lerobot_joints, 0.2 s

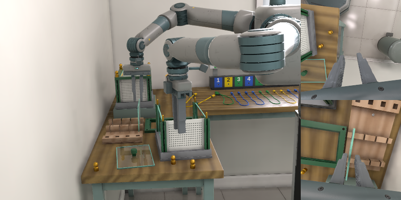R joints 102 28 -119 90 -79 66 -40, 663 -166 153, 2 0 -100, 99 14 2, 20. L joints 93 76 -97 132 -92 87 -102, 422 388 194, 0 -1 -100, -38 93 -1, 33. Torso joints 786. Base. Camera 334 1522 586, 15 -96 -25, -99 -14 -5
{"right_j1.pos": 102.5, "right_j2.pos": 27.8, "right_j3.pos": -119.2, "right_j4.pos": 90.3, "right_j5.pos": -79.4, "right_j6.pos": 66.1, "right_j7.pos": -40.4, "right_grip.pos": 16, "left_j1.pos": 93.5, "left_j2.pos": 76.5, "left_j3.pos": -96.8, "left_j4.pos": 132.3, "left_j5.pos": -91.6, "left_j6.pos": 86.6, "left_j7.pos": -101.9, "left_grip.pos": 26, "t1.pos": 786.3, "forward.pos": 0.0, "left.pos": 0.0, "turn_left.pos": 0.0}

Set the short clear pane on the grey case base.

{"right_j1.pos": 101.5, "right_j2.pos": 27.3, "right_j3.pos": -120.4, "right_j4.pos": 90.1, "right_j5.pos": -80.1, "right_j6.pos": 64.3, "right_j7.pos": -40.0, "right_grip.pos": 16, "left_j1.pos": 93.5, "left_j2.pos": 76.4, "left_j3.pos": -96.7, "left_j4.pos": 132.3, "left_j5.pos": -91.5, "left_j6.pos": 86.7, "left_j7.pos": -101.9, "left_grip.pos": 26, "t1.pos": 785.6, "forward.pos": 0.0, "left.pos": 0.1, "turn_left.pos": 0.0}
